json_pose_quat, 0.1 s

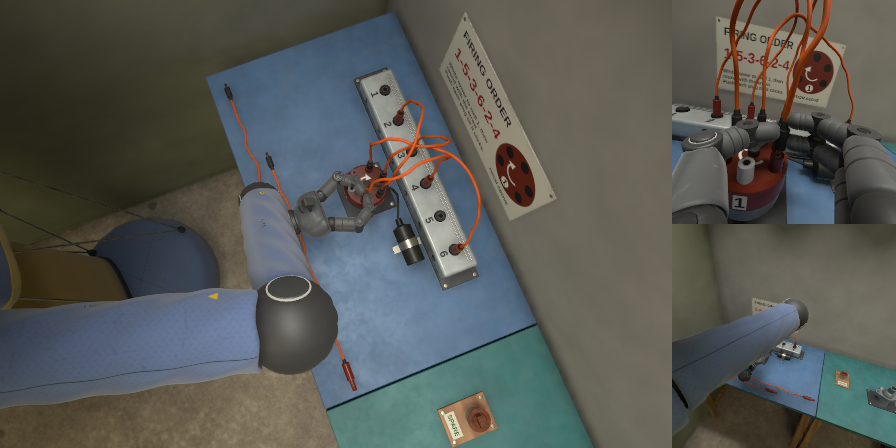R 838 -287 137, 99 -14 -2, -13 -98 12, 6, tips 0 -16 158, 15 12 160, -15 13 161. Base. Camera 651 -466 1121, 9 15 -98, 88 -48 0
{"arm": {"position": [0.838, -0.287, 0.137], "rotation": [0.091, 0.714, -0.005, 0.694], "gripper": 0.006, "thumb": [0.000, -0.016, 0.158], "index": [0.015, 0.012, 0.160], "middle": [-0.015, 0.013, 0.161]}, "base": [0.000, 0.000, 0.000]}

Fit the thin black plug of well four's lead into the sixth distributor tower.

{"arm": {"position": [0.839, -0.287, 0.131], "rotation": [0.091, 0.715, -0.005, 0.693], "gripper": 0.000, "thumb": [0.000, -0.001, 0.149], "index": [0.015, -0.001, 0.153], "middle": [-0.015, -0.001, 0.153]}}
